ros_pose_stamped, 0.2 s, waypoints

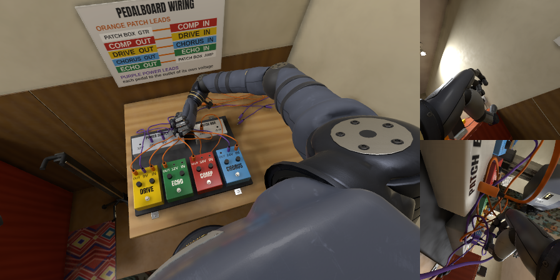R 512 -153 104, 25 90 -35, -96 27 1, 0, tips 17 36 106, 19 56 108, 7 45 63, -10 44 55, -22 42 51. L 520 285 368, 86 0 -50, -50 0 -86, 33, tips 15 -13 110, 15 -80 110, 7 -43 74, -10 -40 66, -21 -39 60. Base. Head -36 58. Camera 106 -40 672, 43 -31 -85, -59 -81 0
right_pose: {position: {x: 0.5117, y: -0.1532, z: 0.1043}, orientation: {x: -0.493, y: 0.657, z: 0.349, w: 0.451}}
right_gripper: {position: 0.0000}
right_thumb: {thumb_x: 0.0168, thumb_y: 0.0362, thumb_z: 0.1061}
right_index: {index_x: 0.0186, index_y: 0.0556, index_z: 0.1084}
right_middle: {middle_x: 0.0065, middle_y: 0.0452, middle_z: 0.0626}
right_ring: {ring_x: -0.0097, ring_y: 0.0436, ring_z: 0.0555}
right_little: {little_x: -0.0221, little_y: 0.0416, little_z: 0.0509}
left_pose: {position: {x: 0.5202, y: 0.2850, z: 0.3677}, orientation: {x: -0.612, y: 0.613, z: -0.353, w: 0.353}}
left_gripper: {position: 0.0334}
left_thumb: {thumb_x: 0.0149, thumb_y: -0.0132, thumb_z: 0.1097}
left_index: {index_x: 0.0152, index_y: -0.0801, index_z: 0.1104}
left_middle: {middle_x: 0.0066, middle_y: -0.0431, middle_z: 0.0740}
left_ring: {ring_x: -0.0099, ring_y: -0.0403, ring_z: 0.0662}
left_little: {little_x: -0.0215, little_y: -0.0389, little_z: 0.0597}
base: {forward: 0.0000, left: 0.0000, turn_left: 0.000}
head: {pan: -0.630, tilt: 1.015}

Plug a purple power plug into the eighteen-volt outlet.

right_pose: {position: {x: 0.5119, y: -0.1532, z: 0.1032}, orientation: {x: -0.493, y: 0.658, z: 0.348, w: 0.451}}
right_gripper: {position: 0.0004}
right_thumb: {thumb_x: 0.0181, thumb_y: 0.0463, thumb_z: 0.1010}
right_index: {index_x: 0.0206, index_y: 0.0455, index_z: 0.1022}
right_middle: {middle_x: 0.0065, middle_y: 0.0452, middle_z: 0.0628}
right_ring: {ring_x: -0.0098, ring_y: 0.0437, ring_z: 0.0553}
right_little: {little_x: -0.0217, little_y: 0.0415, little_z: 0.0512}
left_pose: {position: {x: 0.5203, y: 0.2848, z: 0.3677}, orientation: {x: -0.613, y: 0.613, z: -0.353, w: 0.353}}
left_gripper: {position: 0.0340}
left_thumb: {thumb_x: 0.0150, thumb_y: -0.0133, thumb_z: 0.1098}
left_index: {index_x: 0.0147, index_y: -0.0807, index_z: 0.1102}
left_middle: {middle_x: 0.0066, middle_y: -0.0431, middle_z: 0.0741}
left_ring: {ring_x: -0.0100, ring_y: -0.0402, ring_z: 0.0657}
left_little: {little_x: -0.0214, little_y: -0.0391, little_z: 0.0598}
head: {pan: -0.628, tilt: 1.014}
